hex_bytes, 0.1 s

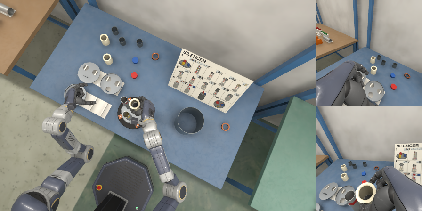R -105 952 181, -64 70 32, 46 1 89, 31, tips 15 14 125, 15 75 125, 6 45 63, -10 43 56, -22 41 51. L -329 924 227, 57 77 30, 47 0 -88, 58, tips 15 3 124, 15 -96 125, 6 -43 74, -10 -40 66, -21 -39 59. Base. Camera 1260, 1 98 18, 100 -1 0

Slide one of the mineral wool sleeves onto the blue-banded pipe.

78A804875800800800D7380080080080080080080080080080080080080080080080080080080080080066E800800800800800800800800800800800800800800800800800800
